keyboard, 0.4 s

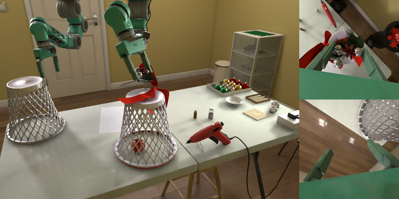R -548 431 1247, 7 100 -3, -36 -1 -93, 104. L -28 313 870, 38 88 -28, -58 0 -81, 77. Base. Camera 665, 0 43 90, 100 1 0

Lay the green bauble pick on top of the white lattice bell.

L> f47 x10
